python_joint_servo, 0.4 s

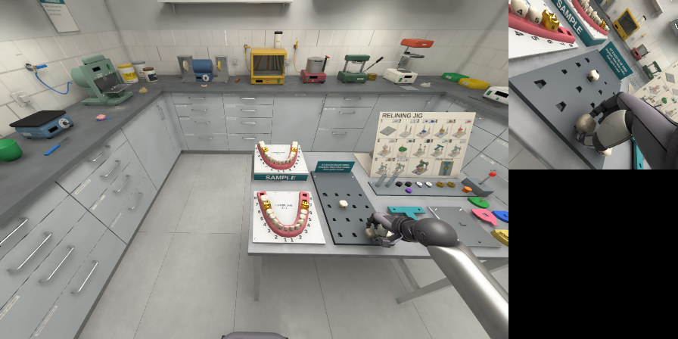R joints 147 113 36 114 -114 -62 11, 425 -394 22, 0 0 -100, 100 -1 0, 16, tips 13 18 105, 13 58 106, 5 36 62, -8 34 55. Torso joints 763. Base. Camera 133 -1 566, 74 1 -67, 2 -100 0
arm.servo_j([2.560, 1.976, 0.629, 1.981, -1.988, -1.075, 0.184])
arm.gripper.move(0.016)
arm.move_thumb(0.013, 0.018, 0.105)
arm.move_index(0.013, 0.058, 0.106)
arm.move_middle(0.005, 0.036, 0.062)
arm.move_ring(-0.008, 0.034, 0.055)
torso.move(0.763)
base.move(0.000, 0.000, 0.000)

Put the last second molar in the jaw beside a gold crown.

arm.servo_j([2.573, 1.971, 0.662, 1.992, -1.969, -1.121, 0.182])
arm.gripper.move(0.000)
arm.move_thumb(0.014, 0.032, 0.101)
arm.move_index(0.015, 0.044, 0.102)
arm.move_middle(0.005, 0.036, 0.059)
arm.move_ring(-0.008, 0.034, 0.052)
